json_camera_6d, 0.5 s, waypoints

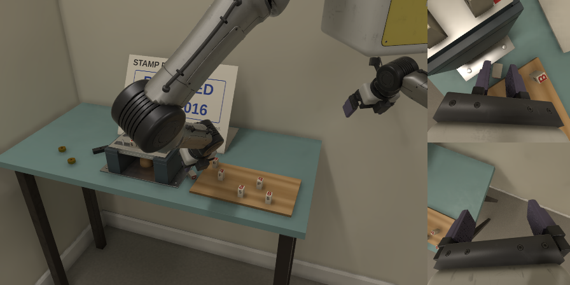R 442 -100 1058, -11 41 91, 98 -10 16, 94. L -67 64 1095, -27 44 86, 88 -25 40, 29. Base. Camera 1422, 0 -86 -52
{"right": {"position": [0.442, -0.100, 1.058], "rotation": [-0.158, -0.906, 0.393, 0.982, -0.100, 0.163], "gripper": 0.094}, "left": {"position": [-0.067, 0.064, 1.095], "rotation": [-0.390, -0.862, 0.325, 0.881, -0.247, 0.403], "gripper": 0.029}, "base": [0.000, 0.000, 0.000]}

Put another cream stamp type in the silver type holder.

{"right": {"position": [0.442, -0.100, 1.058], "rotation": [-0.158, -0.906, 0.393, 0.982, -0.100, 0.163], "gripper": 0.094}, "left": {"position": [-0.070, 0.081, 1.114], "rotation": [-0.378, -0.865, 0.330, 0.889, -0.239, 0.390], "gripper": 0.029}, "base": [0.000, 0.000, 0.000]}
